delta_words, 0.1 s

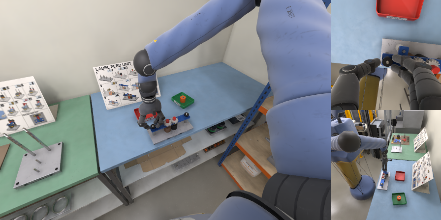R -74 565 465, 0 100 0, 88 0 48, 28, tips 0 -25 176, 15 25 178, -15 25 178. Base. Camera 673, 0 70 72, 100 0 0

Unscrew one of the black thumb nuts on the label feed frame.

R away 1 cw 24 open 3t500498500i500502500m500502500 B500500500
